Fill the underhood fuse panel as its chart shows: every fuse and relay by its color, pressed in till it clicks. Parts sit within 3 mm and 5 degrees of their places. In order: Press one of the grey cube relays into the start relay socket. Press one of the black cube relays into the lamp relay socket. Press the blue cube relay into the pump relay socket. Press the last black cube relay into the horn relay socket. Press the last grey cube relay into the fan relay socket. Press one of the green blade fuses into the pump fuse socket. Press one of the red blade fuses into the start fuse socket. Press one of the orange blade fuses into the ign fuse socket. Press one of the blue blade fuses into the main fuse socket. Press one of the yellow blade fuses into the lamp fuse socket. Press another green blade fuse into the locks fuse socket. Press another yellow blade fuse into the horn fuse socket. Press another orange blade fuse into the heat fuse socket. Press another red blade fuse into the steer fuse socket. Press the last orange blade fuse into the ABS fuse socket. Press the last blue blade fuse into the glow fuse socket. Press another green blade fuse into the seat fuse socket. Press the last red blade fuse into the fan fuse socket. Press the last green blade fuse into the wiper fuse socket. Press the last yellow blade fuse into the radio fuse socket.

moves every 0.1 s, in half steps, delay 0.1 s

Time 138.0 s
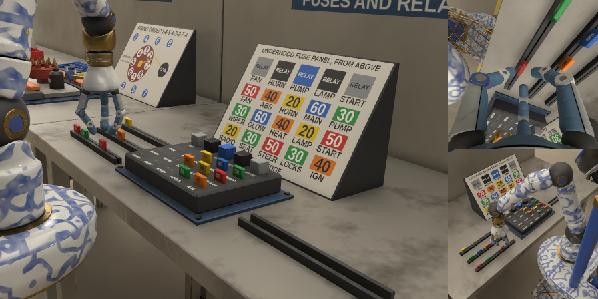C517 R433576537500600500580500560031t500476646i520512646m480512646e423468471

R499534497t500503500i498499500m501499500
R499530497t500508500i493496500m506496500
R500522500t500512500i490494500m510494500
R500512500t500511500i491494500m510494500
R500506500t500504498i494496497m506497497
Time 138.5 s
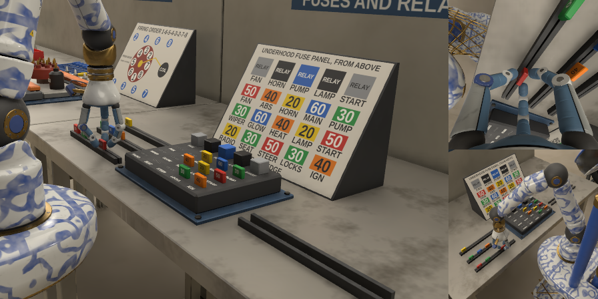C517 R433584537500600500580500560013t500486647i512508647m488508647e425470474

Rt500509494i488492492m511493492
Rt500515490i482488486m517489487
hold
Rt500516492i488490491m512490492
Ri489489492
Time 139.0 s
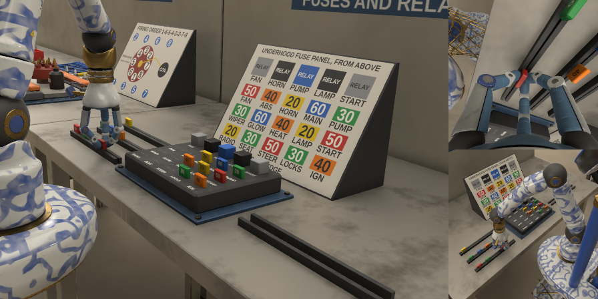C517 R433584537500600500580500560005t500487645i506506643m494506643e425470474

Rm510489492
R500498500
R500488500
R501474498
R505454496500502500500t500516491i490488491m510488492
